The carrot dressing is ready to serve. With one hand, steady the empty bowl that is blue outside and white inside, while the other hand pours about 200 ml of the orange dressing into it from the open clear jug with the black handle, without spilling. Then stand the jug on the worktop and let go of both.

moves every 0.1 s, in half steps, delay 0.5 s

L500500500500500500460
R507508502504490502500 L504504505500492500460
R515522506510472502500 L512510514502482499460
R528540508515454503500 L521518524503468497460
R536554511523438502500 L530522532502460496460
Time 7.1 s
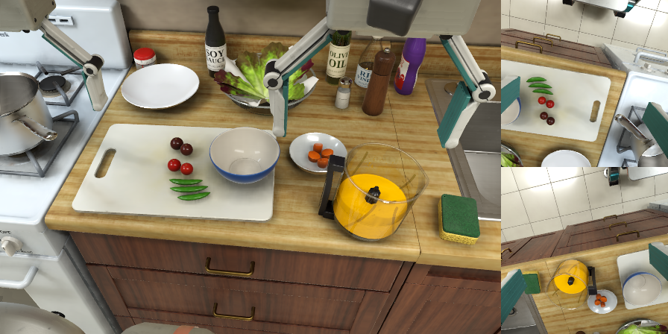C546 R526564323500600500401500512144e542532247 L430581361500600500401500512144e350539348

R540562513527428501500 L534526540504450492460
R541564515530424498500 L536530543505444490481
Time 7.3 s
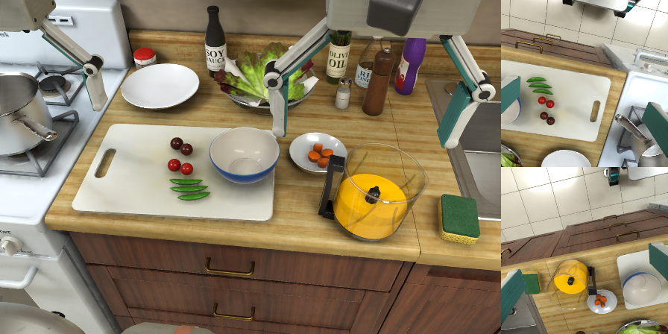C546 R526564323500600500401500512144e542532247 L430581361500600500401500512137e350539348

R541566515532422494500e575622483 L537534547505438488500
R540564516532422491500e570630490 L539536546505438488500
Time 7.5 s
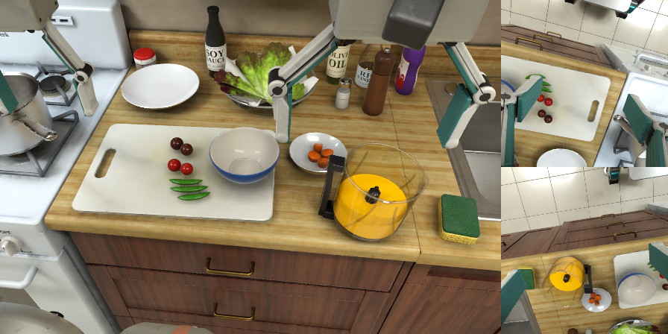C546 R527567324499600504400499503144e544534246 L431582362500600500400500506099e350539349

R535562517532428488500 L538536544504440486500
R533556517528436487500e542612493 L534532540504446486500
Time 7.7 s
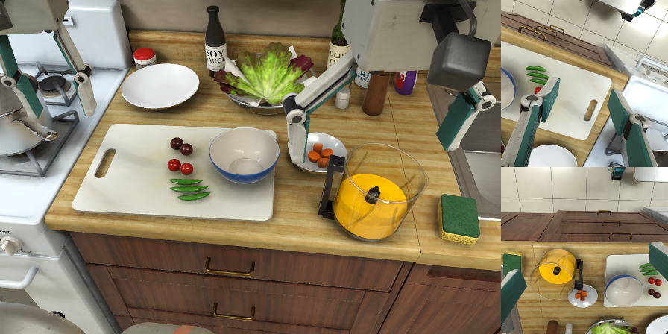C546 R530572325497599510401499483144e550540245 L434585365501600501400502492052e352541350

R529552515527442485500e519582476 L531530537504450483500
R529552515529440481500e497550447 L530530538504450483500
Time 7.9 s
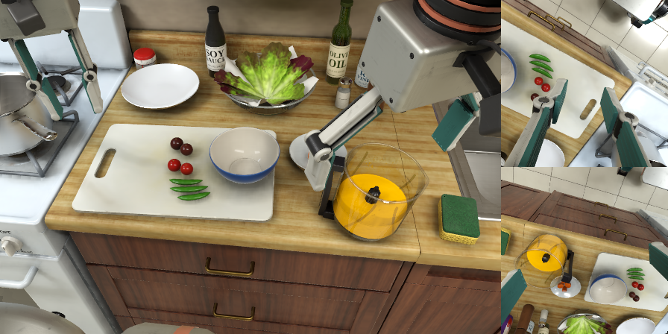C546 R534577326494598519408502460144e557550242 L437587369504600503403505475045e354543351

R529554515532438478500e486538431 L532532538503448482500
R533558514535436476500 L535536538502444480500
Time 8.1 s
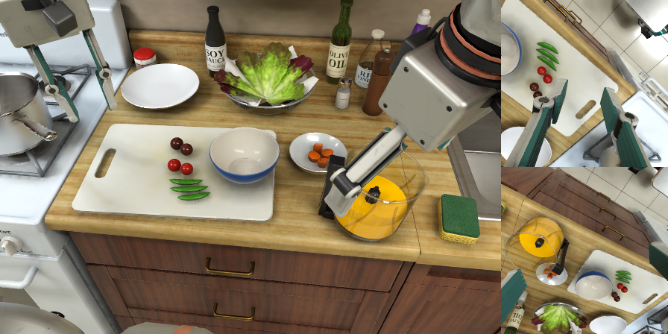C546 R538583327491596527421509440144e564562241 L440591373507600506410509457045e355546353

R534564516536434472500 L536540540502442477500
R534566518539434469500 L538542544502442475500
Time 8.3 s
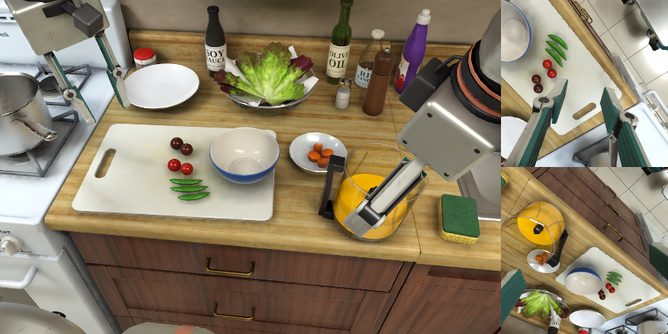C546 R541588329488593534434518427144e568573241 L444593377510599508419513443045e356548355

R532566520540434466500 L538542544501442473500
R532564520541438462500 L536542543498442470500
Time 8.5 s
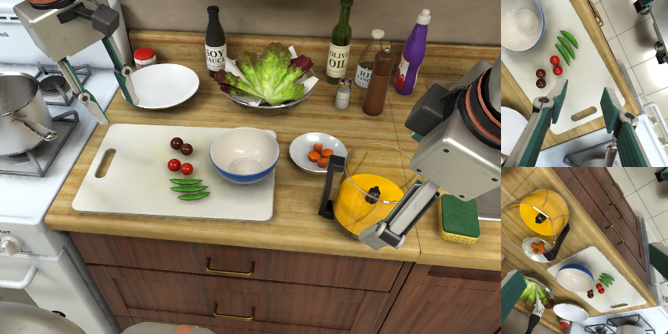C546 R543593330487591540451529418144e569579237 L446596380514598511430517431045e357551357

R531564521542440459500 L538544541497442469500e498562528
R529564522543442458500 L536544543496442467500
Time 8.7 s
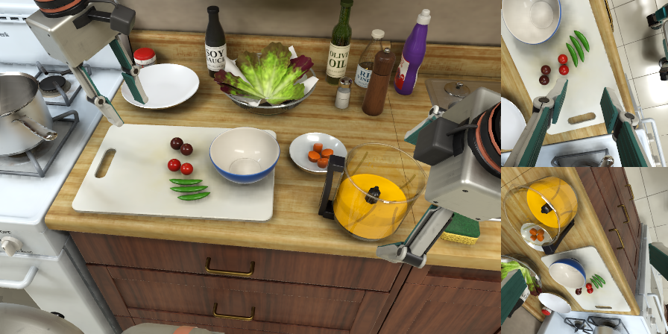C546 R546598332485587547470541414144e567582230 L449599383517598514444521420045e357554359

R528564521543442455500 L535544541496444467500
R529564522545446454500 L535544541494444465500
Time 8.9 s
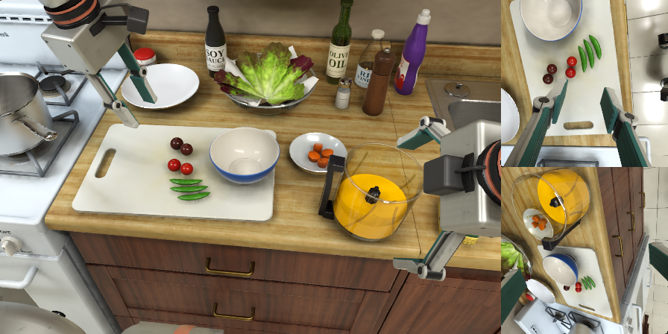C546 R549604333482582554493553416144e565586224 L453603387522596518461526412045e358558361

R528564521547448450500 L535546538493446464500
R527564522547452447500 L535548538492448462500
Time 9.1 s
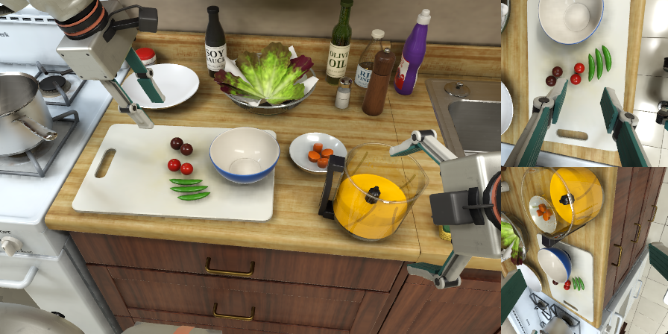C546 R552610335480577560515563424144e563589219 L456607391527594522479527406045e358563363

R525564523547454444500e488566489 L535550538490448461500
R524564525547456444500e490572495 L535550538489450459500
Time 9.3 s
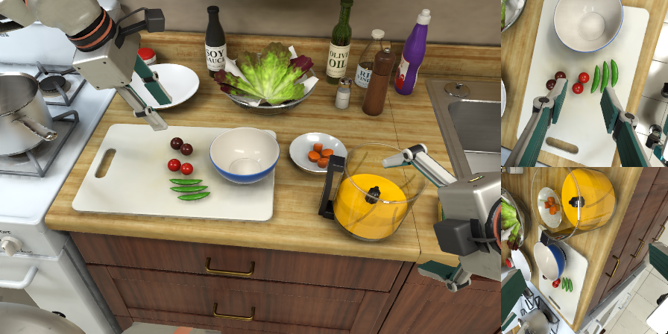C546 R554615337478571567536569438144e561593215 L459611395532591525499527404045e357568366

R524564525549460443500e489580499 L537548537488452458500e498552510
R524564525547464441500e487582503 L534546534488456461500e502584509
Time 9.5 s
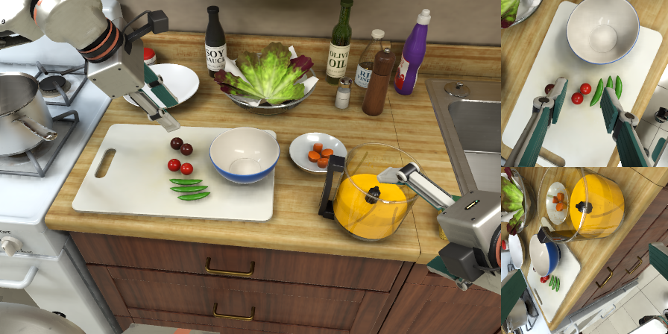C546 R557621339476565572555570455144e559598212 L462615398536588530518525405045e357574367

R521560524547468441500e485584507 L530542532489460462500
R517554520541472447500e485584513 L525540526490466467500
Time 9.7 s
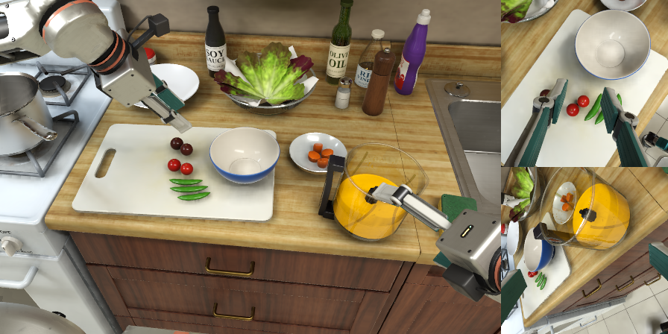C546 R559627341475558578572565475144e558603210 L466619402541585533536519408045e357579369

R514546520536478453500e485574513 L521532524491472471500
R508532512525486468500 L512522514493482480500
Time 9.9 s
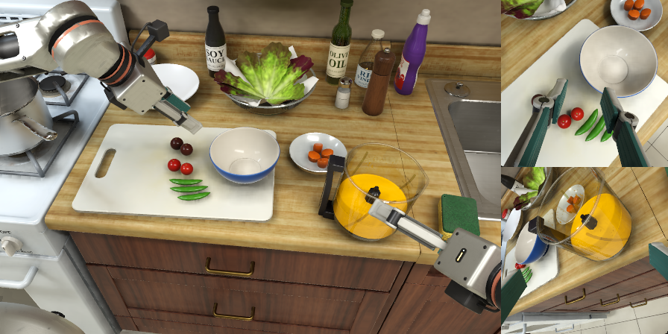C546 R561632344473550582584554495144e557609209 L469623405546581537551510415045e357586370

L506510508
R501504502
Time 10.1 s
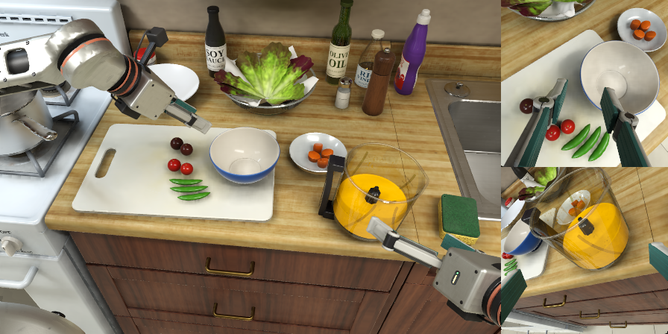C546 R563638346472543586592538511144e556616209 L472627408550576541563500422045e357591371

hold
hold
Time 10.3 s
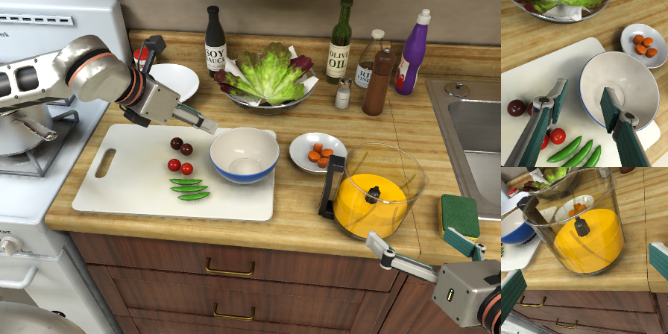C546 R565643348471536589595520523144e554624211 L474631411553573544570491429045e357600372

R493506522 L507514505
R483512548500498500500 L511524509
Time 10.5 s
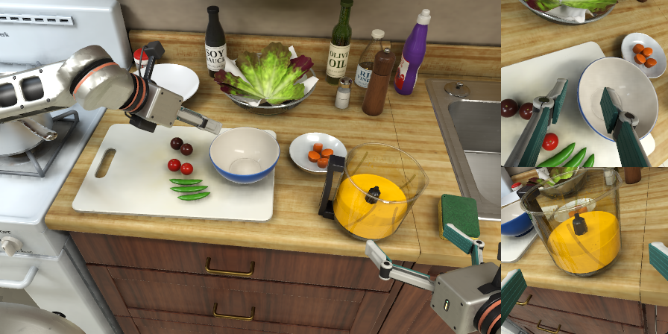C546 R565646349470532590595509528144e553630212 L475633412555570545573485433045e358604371

R474516569 L517534514
R474516574 L517534517
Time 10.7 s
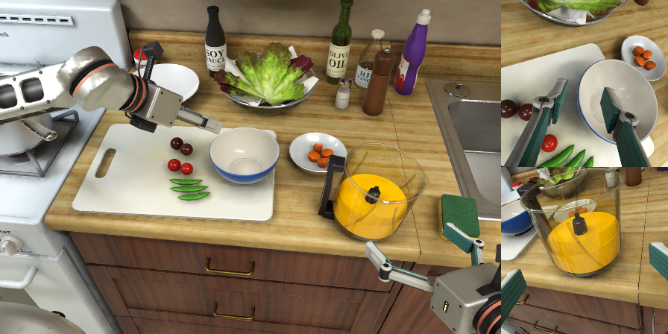C546 R565646349470531590596508529144e553631212 L475633412555570545573485434045e357605371

R476512570e535490554 L516530513
R476508565 L513526512
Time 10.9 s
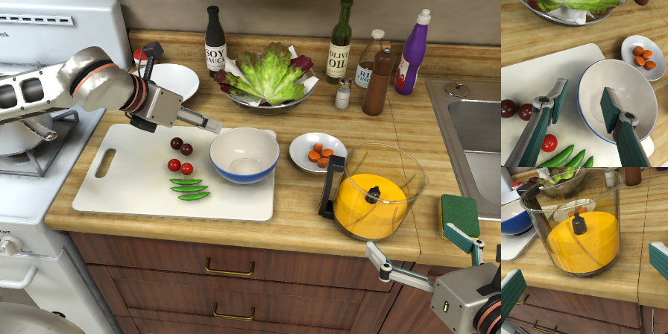C546 R566646349471531590596508528144e553631212 L475633412555570545573485434045e357605371

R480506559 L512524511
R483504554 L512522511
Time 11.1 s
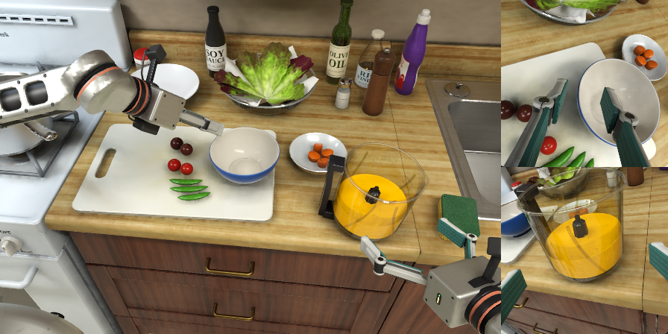C546 R564647354470531590595508529144e555630214 L476635413555570545573485434045e358606371

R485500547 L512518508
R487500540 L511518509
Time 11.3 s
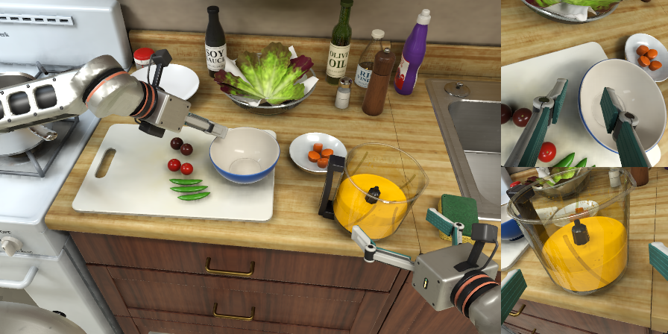C546 R561648361469531590595508530144e558629219 L478638415555570545573485434045e360608371

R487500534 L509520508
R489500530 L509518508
